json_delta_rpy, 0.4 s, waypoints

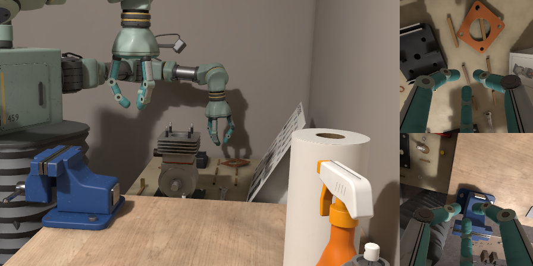R 481 -57 349, 0 0 -100, 11 -99 0, 22, tips 0 -19 146, 16 10 147, -16 10 146. L 341 686 107, 7 6 -100, 80 59 10, 25, tips 0 21 146, 18 -10 147, -18 -10 147. Base. Camera 1046 -886 494, -44 88 -21, 89 45 3

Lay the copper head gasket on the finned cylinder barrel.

{"right": {"position": {"x": -0.1, "y": 0.2, "z": 0.1}, "rotation": {"roll": -0.1, "pitch": 0.0, "yaw": 0.0}, "grip": 0.16, "thumb": {"thumb_x": 0.0, "thumb_y": -0.1, "thumb_z": 0.0}, "index": {"index_x": -0.5, "index_y": -0.1, "index_z": 0.1}, "middle": {"middle_x": -0.1, "middle_y": 0.1, "middle_z": 0.0}}, "left": {"position": {"x": -6.3, "y": 66.0, "z": -52.3}, "rotation": {"roll": 1.4, "pitch": -1.4, "yaw": -16.3}, "grip": 0.17, "thumb": {"thumb_x": 0.0, "thumb_y": -0.1, "thumb_z": -0.1}, "index": {"index_x": 0.1, "index_y": -0.2, "index_z": 0.2}, "middle": {"middle_x": -0.4, "middle_y": -0.1, "middle_z": 0.1}}, "base": {"forward": 0.0, "left": -0.1, "turn_left": 0.0}}
